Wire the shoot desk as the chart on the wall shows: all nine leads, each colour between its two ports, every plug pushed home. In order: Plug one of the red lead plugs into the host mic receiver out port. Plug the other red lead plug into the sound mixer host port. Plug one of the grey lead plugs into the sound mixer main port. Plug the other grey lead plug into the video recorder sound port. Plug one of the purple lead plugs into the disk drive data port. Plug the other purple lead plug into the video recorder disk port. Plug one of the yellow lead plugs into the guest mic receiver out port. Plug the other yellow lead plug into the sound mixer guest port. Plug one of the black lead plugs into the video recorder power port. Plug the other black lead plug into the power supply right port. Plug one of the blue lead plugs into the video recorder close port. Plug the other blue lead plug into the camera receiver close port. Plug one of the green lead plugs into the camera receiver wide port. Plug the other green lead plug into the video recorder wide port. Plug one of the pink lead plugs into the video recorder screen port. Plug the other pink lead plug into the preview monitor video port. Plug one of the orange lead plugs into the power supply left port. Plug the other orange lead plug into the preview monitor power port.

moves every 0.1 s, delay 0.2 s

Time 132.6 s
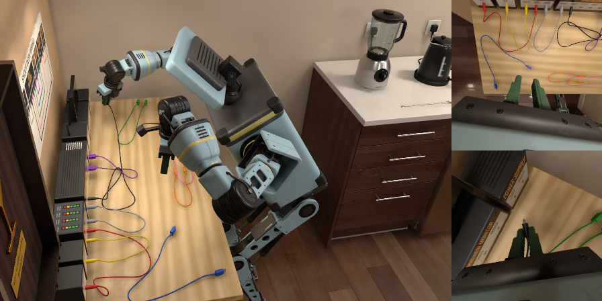C536 R373770711465591523555500584011e461720733 L465715522484599499498501600023e517701474

R484502528500469500500e500501500
R486505525500472501500e495503497
R489512521500478500500
R491517516501484500500
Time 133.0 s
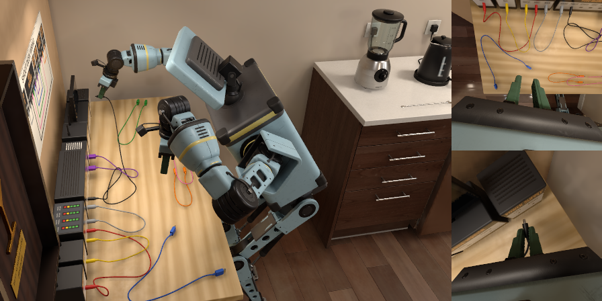C536 R364770725458591500502501600011e463722735 L465715521484599499498501600023e517701474

R494521512501489500500
R495520509501493500500
R498514506500496500500
hold
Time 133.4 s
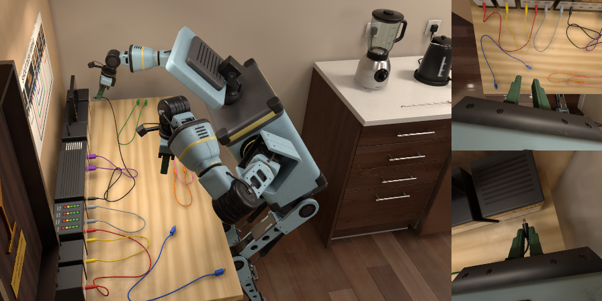C536 R360778732459591492481500598011e459726732 L465715521484599499498501600023e517701474

hold
hold
hold
R499501500
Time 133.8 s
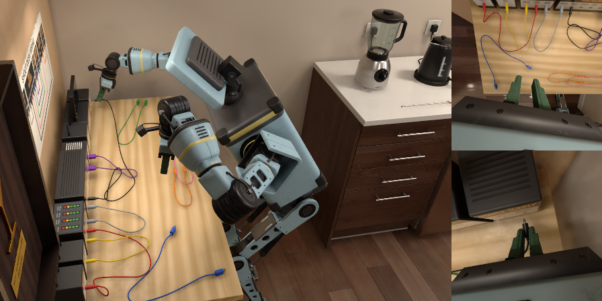C536 R360780733459591491478500598011e459726731 L465715521484599499498501600023e517701474

R497503500
R496504501500500501500
R496504501
R496504501
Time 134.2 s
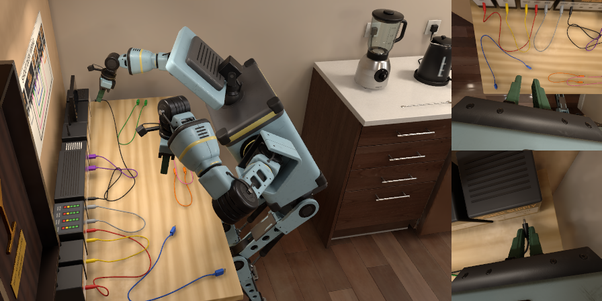C536 R359781733459591491478500598011e458727731 L465715521484599499498501600023e517701474

R495503500
R494502499
R494501499
R494501499
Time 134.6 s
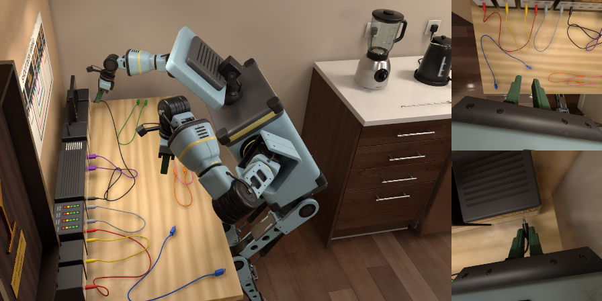C536 R357782733459591491478500598011e457728729 L465715521484599499498501600023e517701474

R494500499
R494500499
R493500499
R492500498
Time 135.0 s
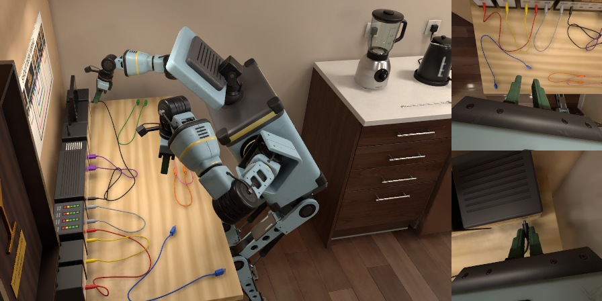C536 R356783733459591491478500598011e454728726 L465715521484599499498501600023e517701474

R490500498
R489500498
R490500498
R488500498
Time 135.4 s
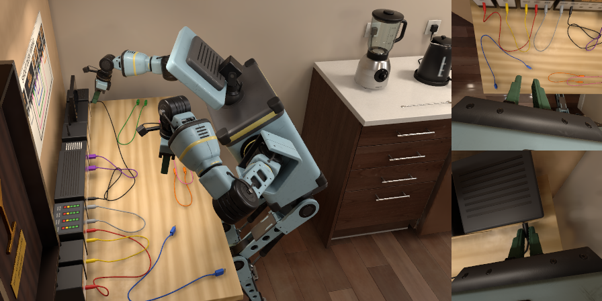C536 R354783733460591491478501598011e451728723 L465715521484599499498501600023e517701474

hold
hold
R498502500500500500500
hold
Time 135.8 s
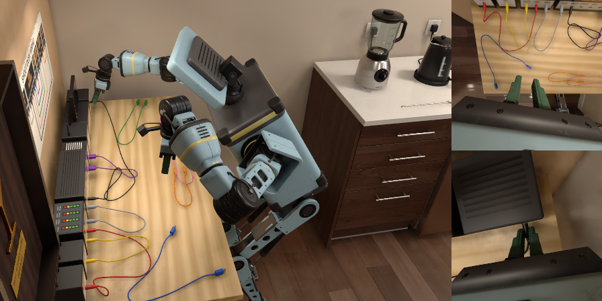C536 R354783733462592491478501598011e449729720 L465715521484599499498501600023e517701474

hold
hold
hold
hold
R499502500
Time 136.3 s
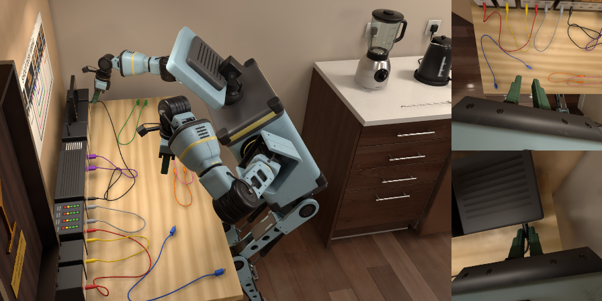C536 R354783733462592490478501597011e450729721 L465715521484599499498501600023e517701474

R502502500
hold
hold
hold
R500500500500500500500
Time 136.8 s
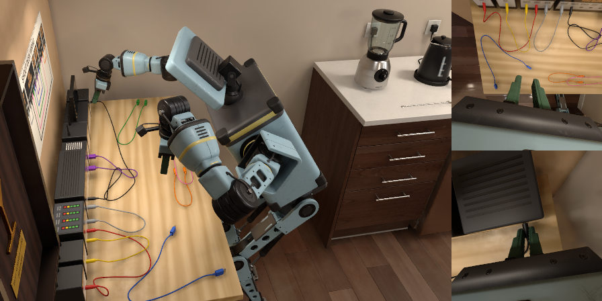C536 R354783733461592490478501598011e451728723 L465715521484599499498501600023e517701474

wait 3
R501500500500500500515 L500508501500507501511
R501500500500500500512 L500517502500514501500
L501526503501522502500
R500497500 L501533504501529503500
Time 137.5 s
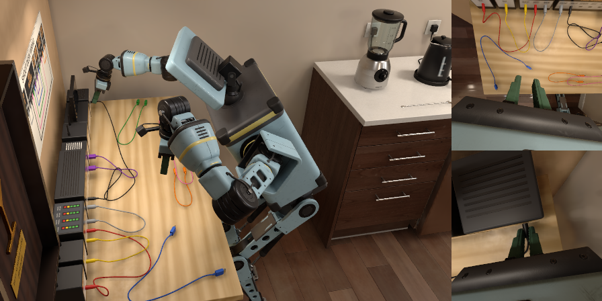C536 R354783733461591490478501598015e451728723 L465716522484599499502501600031e518702473

R504487498500500499500 L501538504501533503500
R508474495500500498500 L501539504502534503500
R515462488501499498500 L502539505503534503500e516521492
R522455479501498498500 L502539504503534503500e517518493
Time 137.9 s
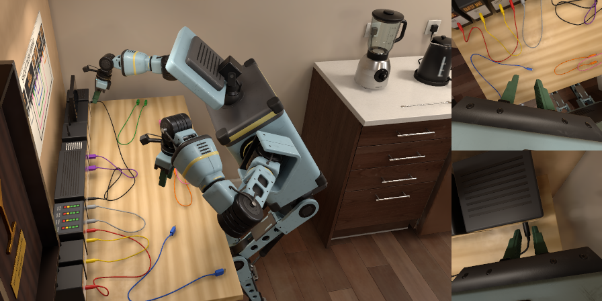C536 R355781732461592490478501598023e452727724 L465730523482598507541501591034e522711469

R531459471501497497500 L503538504503533502500e514515495
R537466464501497496500 L503538504503533502500
R541469460501497496500 L502537505503533502500
R543470458501496495500 L503539504503534501500
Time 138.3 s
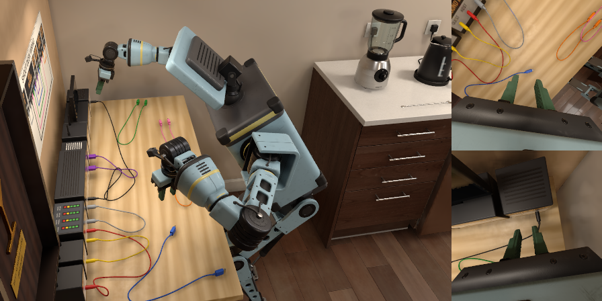C536 R364763724464593491476500597023e460720732 L466747525485597520580500560034e528719467

R544469456501496495500 L504539503503534501500
R543469456501496495500e510490505 L504538503504533501500
R544469456501496495500e506488502 L503536503504532500500
R544469457501496494500e502487499 L503533503503529500500
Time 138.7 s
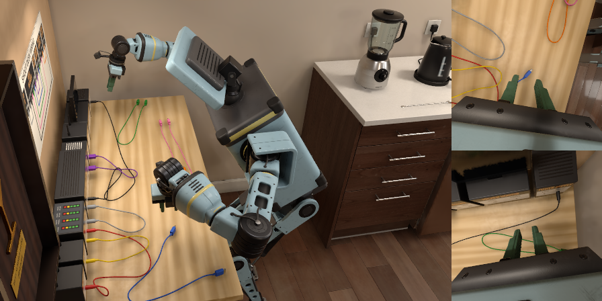C536 R385748705471595492470499595023e470716739 L467766527498595530600500508034e529727466

R543470457501496494500 L503527503502521500500
R543469456501496495500 L502519503501513500500
R544469456501497495500 L502510502500507500500
R544468456501497495500
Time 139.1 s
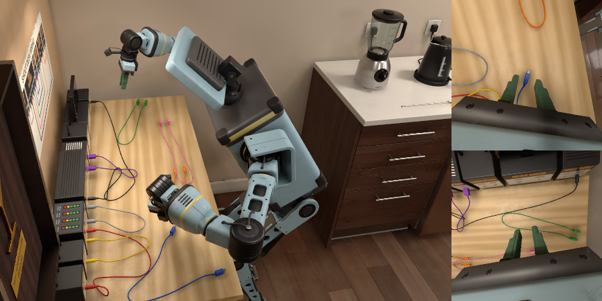C536 R402737689477597492466499594023e470712739 L468778528509594533596500473034e526731467

R543469457501496495500
R541471459502496495500e488473481
R533477467502497496500
R523484476501498497500
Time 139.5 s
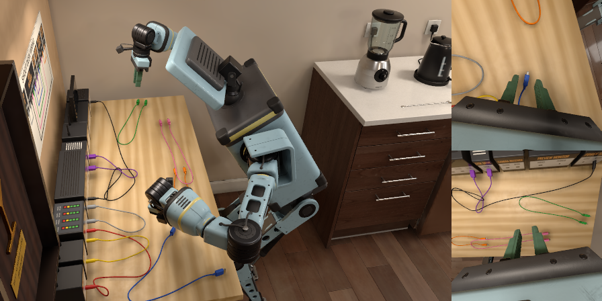C536 R423722669483598494461499592023e465702732 L469781529512594532594500467034e525732467

R512492487
R504497496
hold
hold
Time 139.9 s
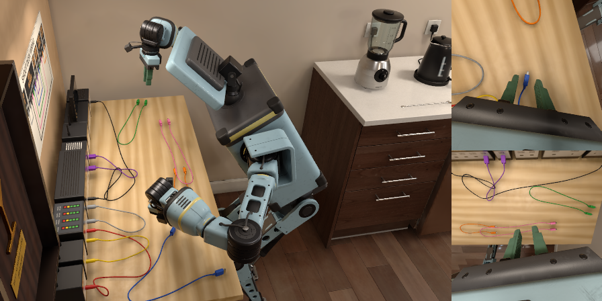C536 R432716661487599495459499591023e463697728 L469781529512594532594500467034e525732467

hold
hold
R499500499
hold
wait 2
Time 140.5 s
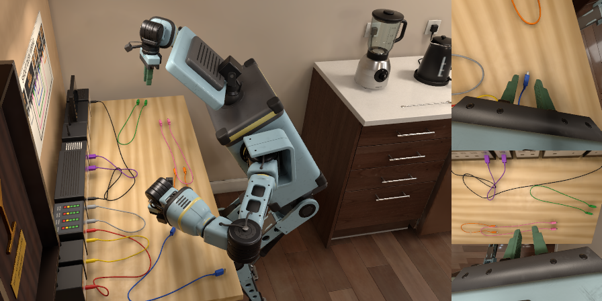C536 R432716661487599495458499591023e463697728 L469781529511594532594500467034e525732467

L498503500498499495488
L497507501496499489500
L495510502494498485500e471502510
L495511501494498484500e467502514
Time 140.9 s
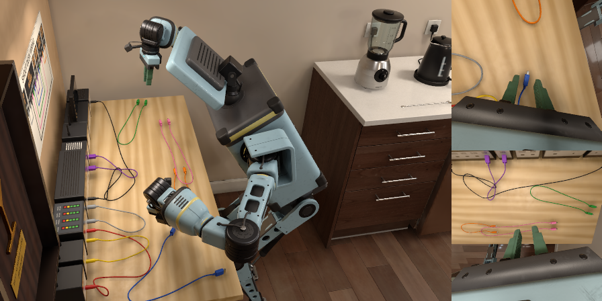C536 R432716661487599495458499591023e463697728 L468781529516594531595495468024e524732468

L496510501495499488500
L498509501497499493500
L500510500
L501510499499500498500
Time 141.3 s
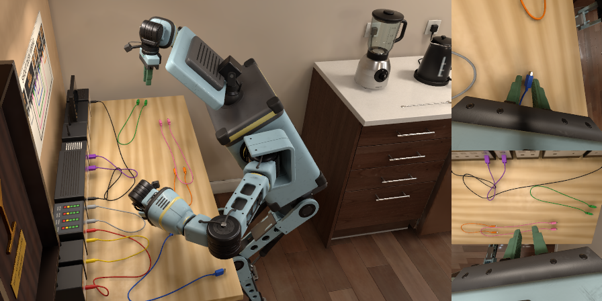C536 R432716661487599495458499591023e463697728 L466786529534591525592474471022e512734472

L503508499498501495500
L506508498497500490500
L508510497496500488500
L509512497496500489500
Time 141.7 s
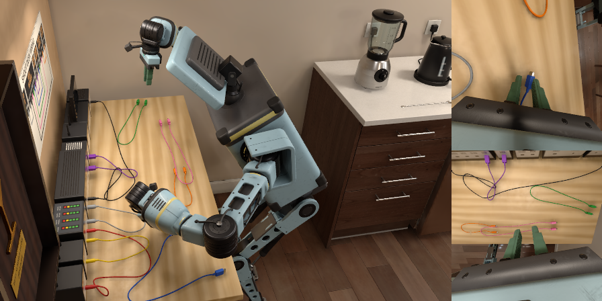C536 R432716661487599495458499591023e463697728 L466787529540589523590467471022e509735473

L507512498499500499500
L504510499503500510500
L503506499506500516500
L503506499507500517500
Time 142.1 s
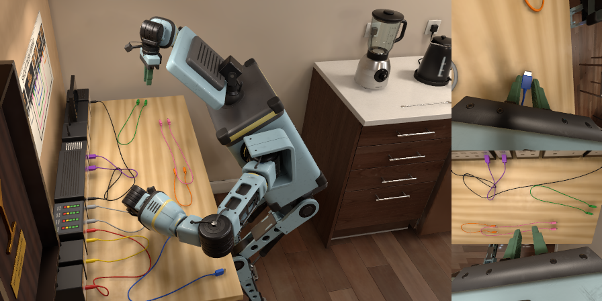C536 R432716661487599495458499591023e463697728 L469789528548585521587458473021e506736475

L503506499506500517500
L503506498506500517500
L502505498506500515497
L502503498504500512500
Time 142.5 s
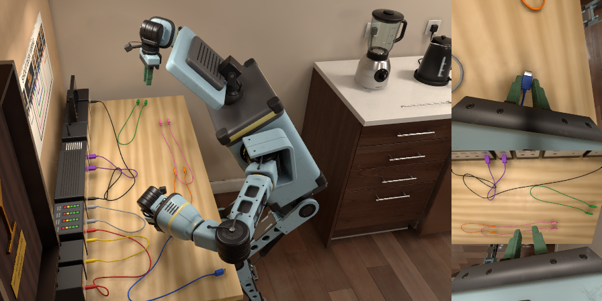C536 R432716661487599495458499591023e463697728 L470791528521593529595488470022e522736469

L502502498502500507500
hold
hold
hold
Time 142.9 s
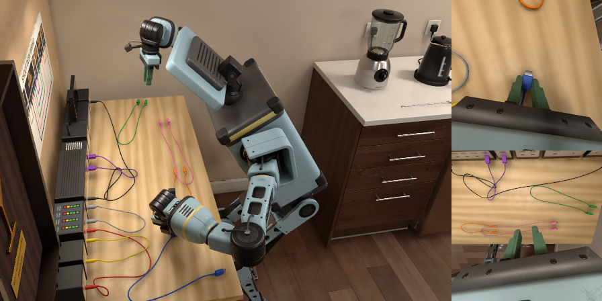C536 R432716661487599495458499591023e463697728 L471791527510594533595500470020e528735467

L500501500500500500490
L500501500500500500490
L500501500500500500490
hold
hold
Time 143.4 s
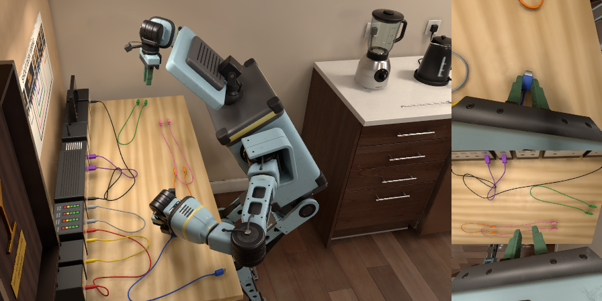C536 R432716661487599495458499591023e463697728 L471791527510594533595500470019e529735467

hold
L498489502500498500500
L496475504500496500500e497491500
L494463508500495500500e494486500
L492459512500492500500
L490467523500487500500
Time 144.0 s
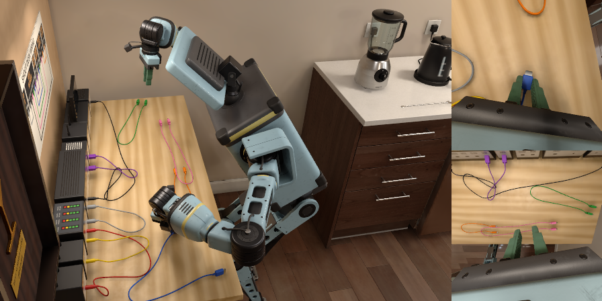C536 R432716661487599495458499591023e463697728 L470786528509594533596500473019e528733467

L489477534500482500500
L487487546500477500500
L485494554500473500500e460496516
L484497560500471500500e452494523
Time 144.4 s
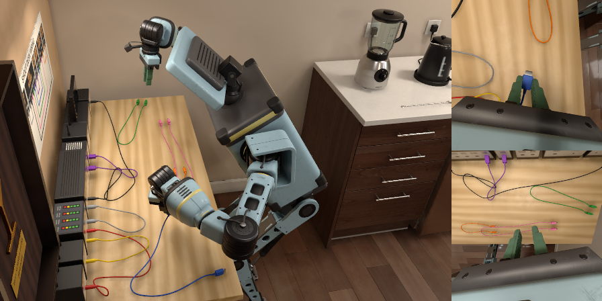C536 R432716661487599495458499591023e463697728 L465772538503594533600500491019e521729468

L484497562500469500500
L483497562501468499500
L481498559501468499500
L473498553500467500500
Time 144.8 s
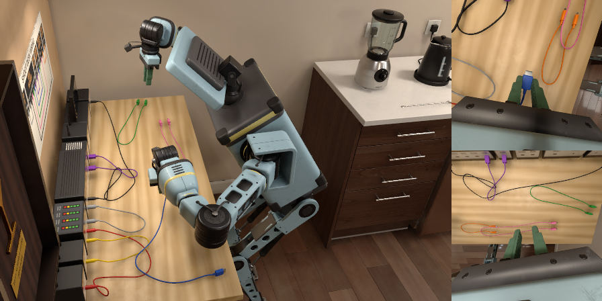C536 R432716661487599495458499591023e463697728 L457770562489594531594500533019e500727478

L463499544500466500500e459488551
L451499530500467500500e469489546
L442500518500467500500
L436500510500467500500
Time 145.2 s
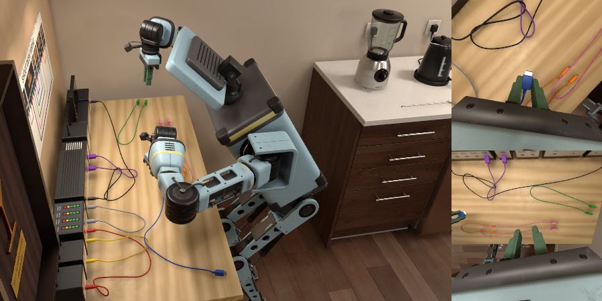C536 R432716661487599495458499591023e463697728 L445769585476594522568500574019e478724498

L434500506500468500500
L435500504500469500500
L439502503499471501500e487497543
L449506504499475501500e490498542
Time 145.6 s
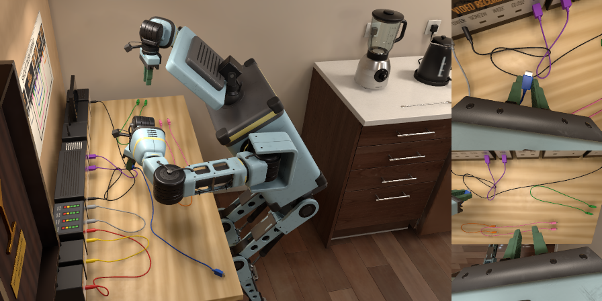C536 R432716661487599495458499591023e463697728 L418769590469595509526499597019e468723516

L459510504500480501500e493502537
L471516504500486500500
L480520504500491500500
L486521505500494501500
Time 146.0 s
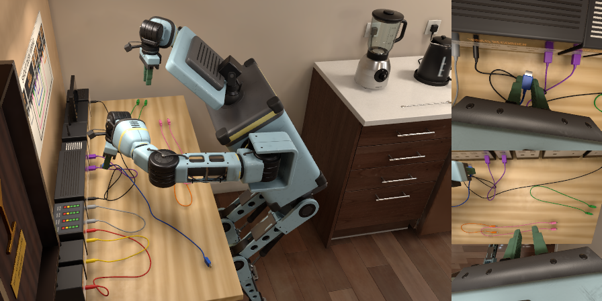C536 R432716661487599495458499591023e463697728 L397771592468595496489500599019e463722534

L491519504500496501500
L496512502
hold
hold
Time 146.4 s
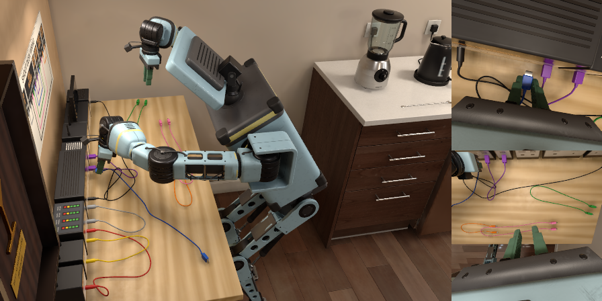C536 R432716661487599495458499591023e463697728 L390780594468595493479500598019e461727543

hold
hold
L499501499
L498502497499499501500
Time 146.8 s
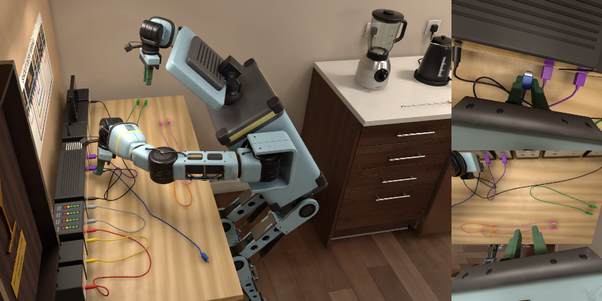C536 R432716661487599495458499591023e463697728 L390780594468594493479500598019e461728543

L497503496
L497503496500499501500
L496502497500499501500
L495502498
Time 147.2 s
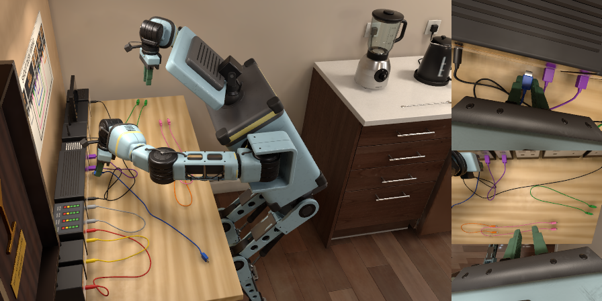C536 R432716661487599495458499591023e463697728 L389781593467594492478501597019e461728543

L495501499
L495501499
L495501499
L495501499
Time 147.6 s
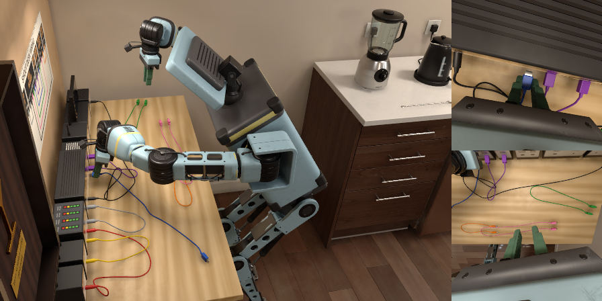C536 R432716661487599495458499591023e463697728 L387782592467594492477501597019e461729543

L495500500
L495500500
L494500499
L493500498
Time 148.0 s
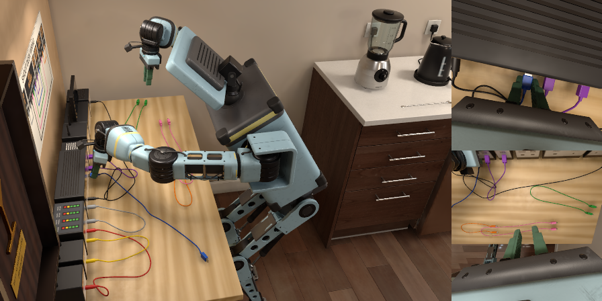C536 R432716661487599495458499591023e463697728 L385782591467594492477501597019e461729545

L492500498
L490500498
L490500498
L491500498
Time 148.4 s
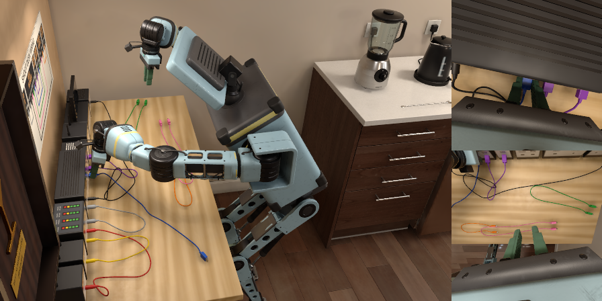C536 R432716661487599495458499591023e463697728 L384782591468594492477501597019e461729547

L490500498
hold
hold
L495500500
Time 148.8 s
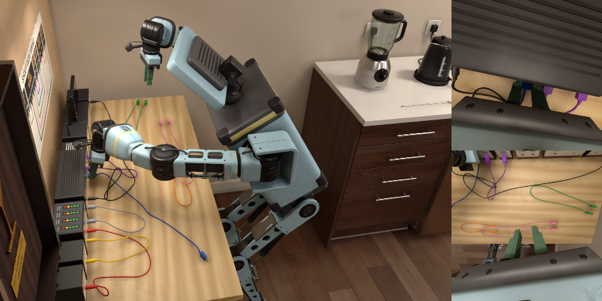C536 R433715661487599495458499591023e463697728 L384782591469595492477501597019e461729549

L500500501
L501500501
hold
hold
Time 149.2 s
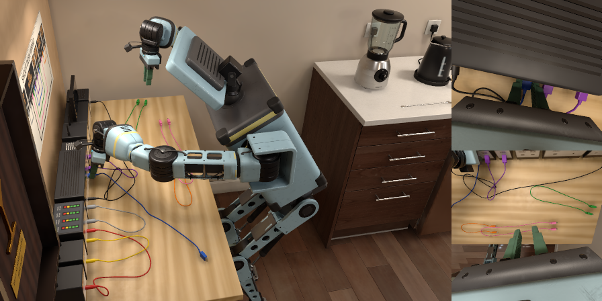C536 R432716661487599495458499591023e463697728 L384783591467594491477501597019e461729547

R500500500 L500500501500501500515
L501500501500501500512
hold
hold
